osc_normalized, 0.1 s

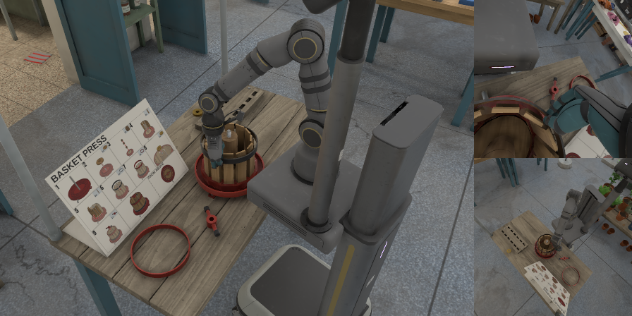R 297 173 169, 18 -35 -92, -51 77 -40, 0, tips 13 34 103, 16 44 103, 4 46 104. Base. Camera -390 820 1108, 49 -52 -70, -73 -69 0

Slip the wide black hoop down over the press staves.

[0.002, -0.004, -0.008, -0.008, -0.003, 0.002, 1.00, 0.000, 0.000, 0.000, 0.000, 0.000, 0.000, 0.000, 0.000, 0.000, 0.000, 0.000, 0.000]
